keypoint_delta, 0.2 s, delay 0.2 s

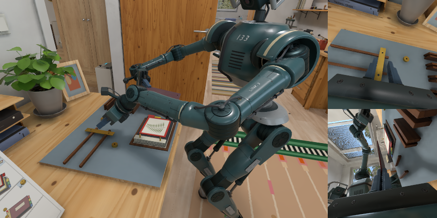R -70 379 922, 46 12 -88, -12 99 7, 3. L -232 415 626, -70 69 16, 22 0 98, 29. Base. Camera 1255, 1 48 88, 100 -3 0

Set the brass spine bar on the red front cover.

R499498500501497501501488499 L500500500 B500500500
